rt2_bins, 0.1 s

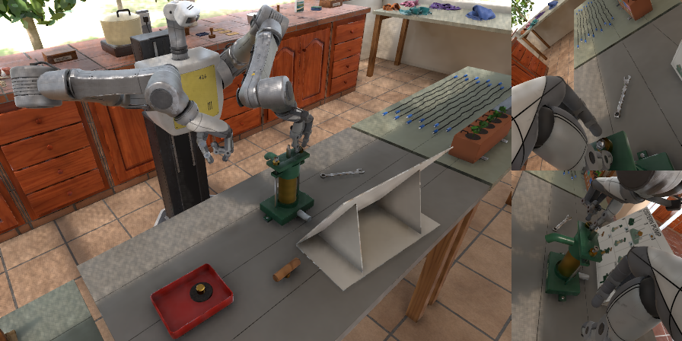R 596 -226 265, 0 0 -100, 51 86 0, 11, tips 15 31 134, 16 70 135, 7 47 80, -11 43 71. L 659 37 222, 0 0 -100, 19 -98 0, 10, tips 15 -32 134, 17 -70 135, 7 -47 80, -11 -44 71. Base. Camera 1269 -652 765, -63 53 -57, 65 76 -3

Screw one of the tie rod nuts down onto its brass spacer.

0 128 128 128 128 128 128 227 128 128 128 128 128 128 128 128 128 128 128 128 128 128 128 128 128 130 241 128 126 128 129 131 128 128 128 128 128 128 128 128 128 128
